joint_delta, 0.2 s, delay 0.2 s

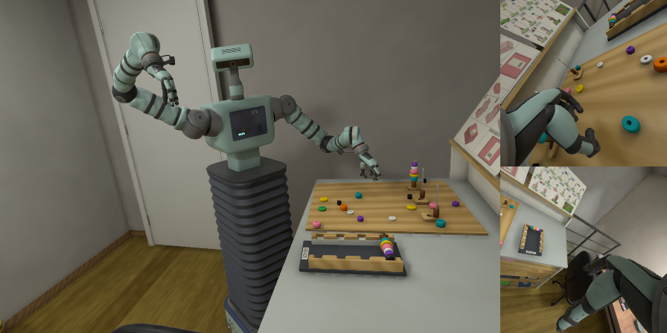R joints 39 127 -9 101 149 -92 42, 339 -422 513, 0 0 -100, 100 0 0, 81, tips 13 -10 103, 18 89 104, 3 90 105. L joints 18 38 -11 108 57 -95 53, 483 299 83, 0 1 -100, -100 1 0, 20, tips 14 -17 91, 14 -62 92, 5 -37 62. Torso joints 399. Base. Camera 1289 -704 565, -84 47 -29, 52 85 -13

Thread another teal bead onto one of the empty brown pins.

R499500501500500500500500 L463454446528416518535500t500500500i500500500m500500499 B500500500
